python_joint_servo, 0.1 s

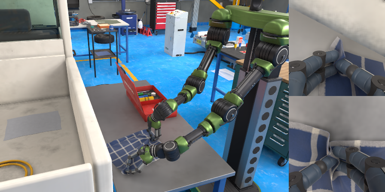R joints -31 39 51 -40 -96 -84, 630 26 837, 0 0 -100, -38 92 0, 0, tips 0 -9 144, 12 3 146, -12 3 146. L joints 8 40 32 86 -45 29, 852 233 845, 80 -1 -60, 22 -93 30, 0, tips 0 7 143, 12 -6 146, -12 -5 145. Torso joints 625. Base. Camera 1128 1123 1703, -33 -84 -44, -93 36 2
right.servo_j([-0.538, 0.677, 0.898, -0.692, -1.668, -1.458])
right.gripper.move(0.000)
right.move_thumb(0.000, -0.009, 0.144)
right.move_index(0.012, 0.003, 0.146)
right.move_middle(-0.012, 0.003, 0.146)
left.servo_j([0.137, 0.689, 0.565, 1.507, -0.779, 0.512])
left.gripper.move(0.000)
left.move_thumb(0.000, 0.007, 0.143)
left.move_index(0.012, -0.006, 0.146)
left.move_middle(-0.012, -0.005, 0.145)
torso.move(0.625)
base.move(0.000, 0.000, 0.000)

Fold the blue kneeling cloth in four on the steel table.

right.servo_j([-0.539, 0.676, 0.894, -0.692, -1.666, -1.457])
right.move_thumb(0.000, 0.017, 0.129)
right.move_index(0.012, -0.016, 0.136)
right.move_middle(-0.012, -0.018, 0.135)
left.servo_j([0.149, 0.703, 0.547, 1.508, -0.791, 0.506])
left.gripper.move(0.040)
left.move_thumb(0.000, 0.032, 0.145)
left.move_index(0.012, -0.031, 0.146)
left.move_middle(-0.012, -0.029, 0.146)
